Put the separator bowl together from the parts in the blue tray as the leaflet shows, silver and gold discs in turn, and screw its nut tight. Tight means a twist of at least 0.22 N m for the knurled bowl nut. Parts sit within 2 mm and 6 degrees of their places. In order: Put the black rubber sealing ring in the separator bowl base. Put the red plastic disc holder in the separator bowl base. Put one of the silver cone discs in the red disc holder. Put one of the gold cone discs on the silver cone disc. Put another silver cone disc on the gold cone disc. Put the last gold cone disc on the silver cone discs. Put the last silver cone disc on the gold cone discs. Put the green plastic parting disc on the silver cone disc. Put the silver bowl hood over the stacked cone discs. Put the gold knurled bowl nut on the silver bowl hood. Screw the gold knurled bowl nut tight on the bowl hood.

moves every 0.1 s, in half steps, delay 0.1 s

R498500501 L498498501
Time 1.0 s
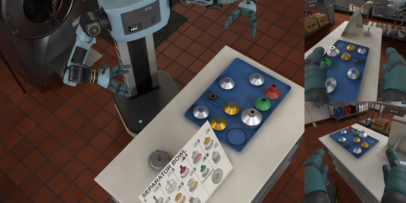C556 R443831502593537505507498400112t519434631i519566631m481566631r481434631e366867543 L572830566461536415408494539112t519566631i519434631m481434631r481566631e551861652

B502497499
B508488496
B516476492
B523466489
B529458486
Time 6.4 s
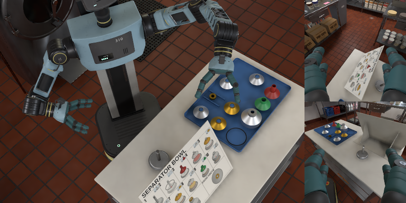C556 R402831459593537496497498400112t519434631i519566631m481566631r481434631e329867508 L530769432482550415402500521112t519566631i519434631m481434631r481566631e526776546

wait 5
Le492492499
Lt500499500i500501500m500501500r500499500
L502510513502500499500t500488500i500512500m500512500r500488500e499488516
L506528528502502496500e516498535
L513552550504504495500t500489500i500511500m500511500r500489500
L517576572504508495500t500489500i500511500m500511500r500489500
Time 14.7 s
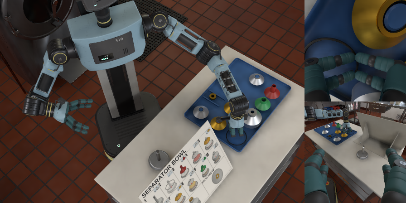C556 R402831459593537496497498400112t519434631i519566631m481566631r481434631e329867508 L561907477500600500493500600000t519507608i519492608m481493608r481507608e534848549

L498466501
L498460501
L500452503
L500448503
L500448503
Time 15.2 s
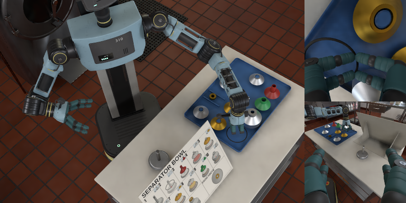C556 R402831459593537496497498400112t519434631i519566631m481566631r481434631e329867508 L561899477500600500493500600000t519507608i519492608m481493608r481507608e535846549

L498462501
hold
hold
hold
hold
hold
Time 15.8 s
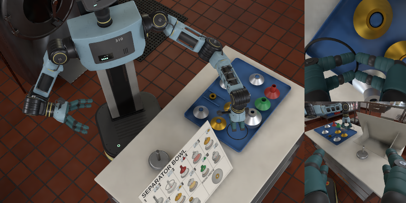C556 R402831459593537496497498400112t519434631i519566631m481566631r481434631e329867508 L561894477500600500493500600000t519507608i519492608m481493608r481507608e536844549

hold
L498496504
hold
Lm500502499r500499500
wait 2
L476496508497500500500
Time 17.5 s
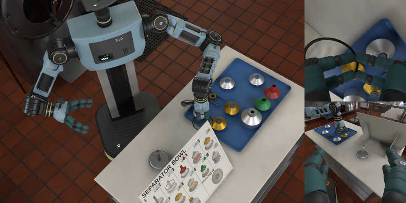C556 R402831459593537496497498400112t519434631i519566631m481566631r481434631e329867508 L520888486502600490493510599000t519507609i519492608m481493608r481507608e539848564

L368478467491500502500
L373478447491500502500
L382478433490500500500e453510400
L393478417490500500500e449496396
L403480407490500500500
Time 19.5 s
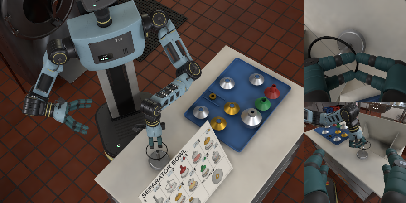C556 R402832459593537496497498400112t519434631i519566631m481566631r481434631e329867508 L469882450502597476493524597000t519507608i519492608m481493608r481507608e510851523

hold
hold
hold
L502520503
L502542503
L504566505
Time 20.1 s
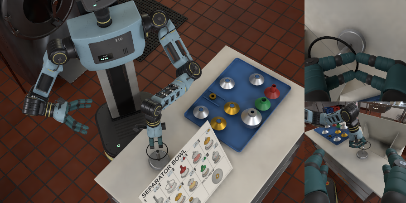C556 R402831459593537496497498400112t519434631i519566631m481566631r481434631e329867508 L470883450502597476493524597000t519507608i519492608m481493608r481507608e510851524

L504576505
L504576505503500500500
L501570504507500500500
L501556504513500500500t500498499i500503498m500502498r500498498
L500544503518500501500
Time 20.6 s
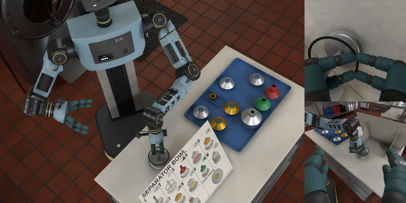C556 R402831459593537496497498400112t519434631i519566631m481566631r481434631e329867508 L470898450502598479493521597000t519507608i519492608m481493608r481507608e509856526

L501532502518500501500
L500524503517500502500
hold
hold
hold
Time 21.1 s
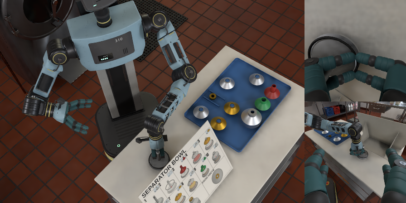C556 R402832459593537496497498400112t519434631i519566631m481566631r481434631e329867508 L470904450501599490493510599000t519507608i519492608m481493608r481507608e505856524

hold
Li500502498m500502499r500499499
L501500502t500499500i500501500m500501500
Lt500501500i500499500m500499500r500501500
Lt500504500i500497500m500496500r500503500
Li500496500r500504500
hold
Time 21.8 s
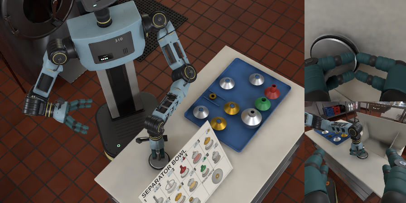C556 R402832459593537496497498400112t519434631i519566631m481566631r481434631e329867508 L470904450501600490493510599002t519509608i519491609m481491608r481508608e505856524

Lm500498501r500503501
Lt500501501
L501498502
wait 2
L501490504494500499500
L499480506489500498500
L499466508479500498500
L500454510474500499500e536502525
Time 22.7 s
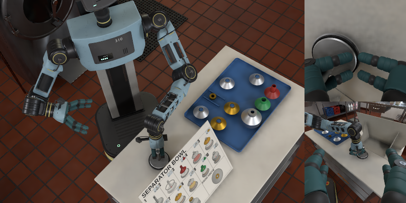C556 R401832459593537496497498400112t519434631i519566631m481566631r481434631e329867508 L470903450501599488493512599007t519512609i519488609m481489609r481512609e506856525

L508442514473494500500e542498526
L519434518477488502500
L539440526481480504500
L557450532484474509500
L570464537486468511500
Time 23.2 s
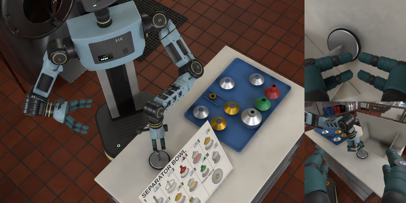C556 R401832459593537496497498400112t519434631i519566631m481566631r481434631e329867508 L473892453502596471488529595007t519512609i519488609m481488609r481512609e514856530

L578474541487462512500
L588482547485460514500
L596488551485458514500
L604490555484460512500
L608492557484460512500
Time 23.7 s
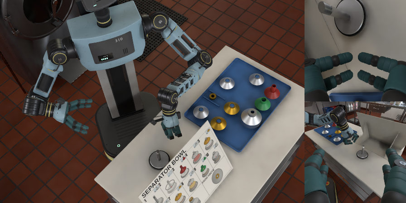C556 R402831459593537496497498400112t519434631i519566631m481566631r481434631e329867508 L489886461502592461461537584007t519512609i519488609m481488609r481512609e526857545

L610492557484460512500
L610494557484458512500
L612494559484458512500e547448610
L612494559484458512500
L612494559484460512500
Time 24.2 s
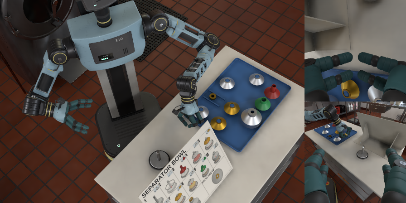C556 R402831459593537496497498400112t519434631i519566631m481566631r481434631e329867508 L512885472507587451435541564007t519512609i519488609m481488609r481512609e537852568

L612492559484460512500
L605492557486462511500
L596492551486466511500
Re500498500 L574492539489472508500e519310518
L552492529492480506500e505344494
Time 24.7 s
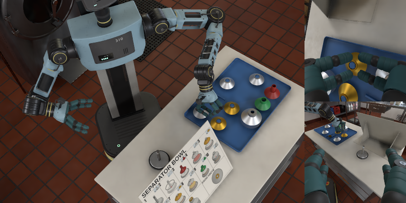C556 R402831459593537496497498400112t519434631i519566631m481566631r481434631e329867508 L535884484514582445416540538007t519512609i519488609m481488609r481512609e544828588

L532494519495488504500
L520496513
hold
L504498505500498500500
hold
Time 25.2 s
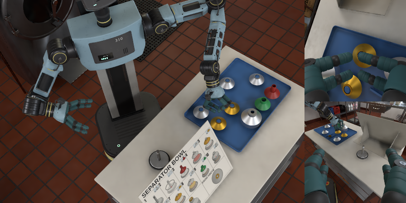C556 R402831459593537496497498400112t519434631i519566631m481566631r481434631e329867508 L542883487517580443412539529007t519512609i519488609m481488609r481512609e545807587

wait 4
L497498502
hold
hold
hold
Lt500501501i500499501m500499501r500501501
Lt500508510i500492510m500491510r500508510
Lt500525520i500474521m500473521r500526521
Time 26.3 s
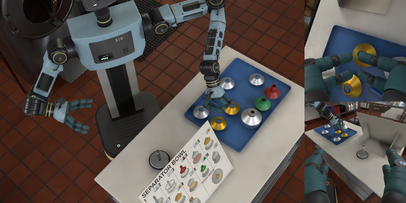C556 R402831459593537496497498400112t519434631i519566631m481566631r481434631e329867508 L542883487517581443412539528008t519512609i519488609m481488609r481512609e545807587

Lt500544520i500456521m500456521r500544521
Lt500544512i500458514m500458514r500542514
Lt500529502m500472504
Lt500513499i500482499m500483499r500518499
hold
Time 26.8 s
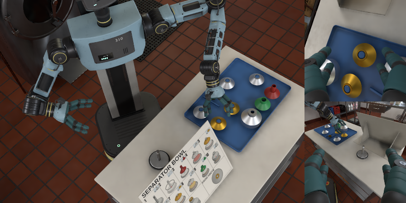C556 R402831459593537496497498400112t519434631i519566631m481566631r481434631e329867508 L542883487517581443412539528103t519562632i519443633m481443633r481557633e545807587

hold
L516498511497494502500t500492499i500508499m500507499r500492499
L536498521494486505500t500488500i500511500m500511500r500489500
L564496535489474508500t500489500i500511500m500511500r500489500
L586496545486466511500t500489500i500511500m500510500r500489500
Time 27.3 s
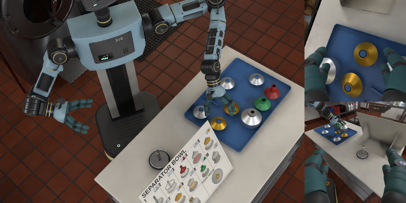C556 R402831459593537496497498400112t519434631i519566631m481566631r481434631e329867508 L545883488518580443411538525101t519558631i519441631m481441632r481559632e544804588

L600496553484460512500t500489500i500511500m500510500r500489500
L605498557484458515500t500489500i500511500m500510500r500489500
L606498558482458513500t500489500i500511500m500510500r500489500
L606498558482458513500t500489500i500511500m500510500r500489500
L606496558484458512500t500496500i500509500m500510500r500490500
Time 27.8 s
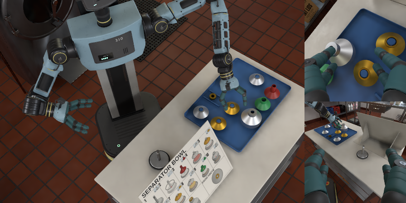C556 R402831459593537496497498400112t519434631i519566631m481566631r481434631e329867508 L564882498526575440405530496069t519542631i519456632m481455632r481544632e541796592

L603496558484456512500t500496500i500504500m500504500r500496500
L603496558484456512500i500504499m500504499r500496499
L603496558482456513500t500496499i500505499m500504499r500495499
L603498558482458513500t500489498i500516497m500516497r500484497
L599498556484458512500t500499500i500501500m500501500r500499500
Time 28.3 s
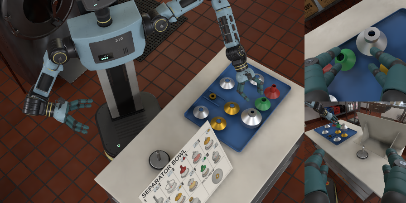C556 R402831459593537496497498400112t519434631i519566631m481566631r481434631e329867508 L587882510537571441408518465053t519534631i519466631m481465631r481534631e539796597

L591498552484458512500t500502500i500497500r500503500
L583500548484458512500i500493501m500494501
L575502544486462511500
L570504540487466510500t500501500
L560506533
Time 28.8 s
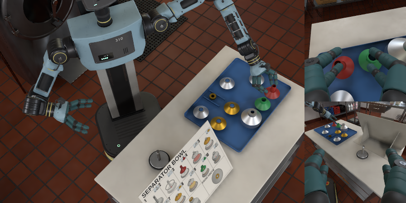C556 R402831459593537496497498400112t519434631i519566631m481566631r481434631e329867508 L606882520547569445422504438050t519533631i519467631m481467631r481533631e540798596

L548510527497488502500
L530506517
hold
hold
hold
